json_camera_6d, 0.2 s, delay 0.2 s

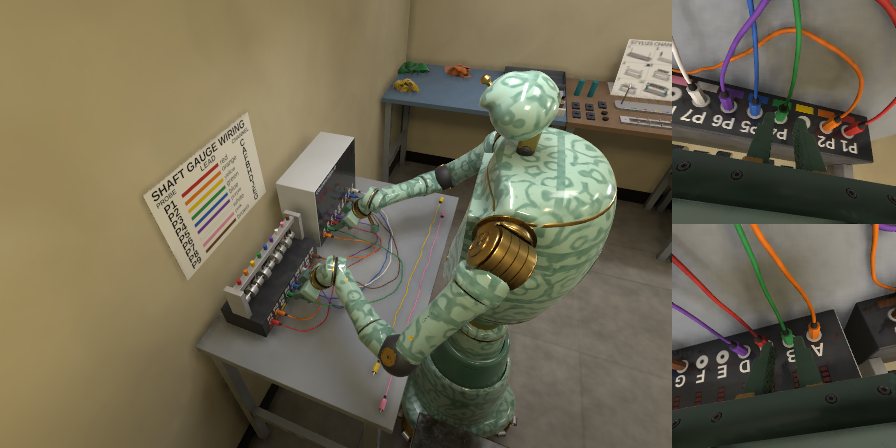R 14 2 1381, -55 40 74, -43 62 -65, 23. L -119 216 1165, -56 43 71, -36 65 -67, 23. Base. Camera 1014, -5 -73 -68
{"right": {"position": [0.014, 0.002, 1.381], "rotation": [0.717, 0.674, 0.175, -0.427, 0.624, -0.655], "gripper": 0.023}, "left": {"position": [-0.119, 0.216, 1.165], "rotation": [0.747, 0.630, 0.211, -0.355, 0.647, -0.675], "gripper": 0.023}, "base": [0.000, 0.000, 0.000]}

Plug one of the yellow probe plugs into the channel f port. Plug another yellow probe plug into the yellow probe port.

{"right": {"position": [0.092, -0.032, 1.380], "rotation": [0.587, 0.808, 0.042, -0.676, 0.518, -0.524], "gripper": 0.023}, "left": {"position": [-0.075, 0.223, 1.122], "rotation": [0.797, 0.480, 0.367, -0.075, 0.681, -0.728], "gripper": 0.023}, "base": [0.000, 0.000, 0.000]}
